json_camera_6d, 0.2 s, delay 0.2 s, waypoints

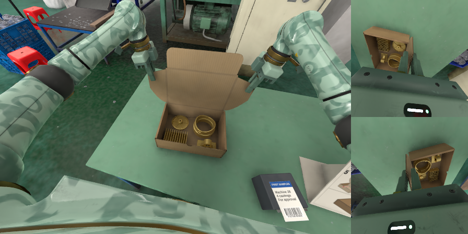R 289 -114 529, -21 57 79, -18 78 -61, 10. L -95 -172 569, 20 62 76, 19 -79 59, 10. Base. Head 11 54. Camera 608, 0 -58 -81
{"right": {"position": [0.289, -0.114, 0.529], "rotation": [0.960, 0.272, 0.064, -0.179, 0.775, -0.606], "gripper": 0.010}, "left": {"position": [-0.095, -0.172, 0.569], "rotation": [-0.961, -0.025, 0.276, 0.190, -0.786, 0.588], "gripper": 0.010}, "base": [0.000, 0.000, 0.000], "head": [0.199, 0.951]}

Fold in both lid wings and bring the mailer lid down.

{"right": {"position": [0.289, -0.115, 0.528], "rotation": [0.961, 0.270, 0.065, -0.177, 0.777, -0.604], "gripper": 0.001}, "left": {"position": [-0.094, -0.172, 0.569], "rotation": [-0.961, -0.022, 0.277, 0.187, -0.787, 0.588], "gripper": 0.000}, "base": [0.000, 0.000, 0.001], "head": [0.199, 0.950]}
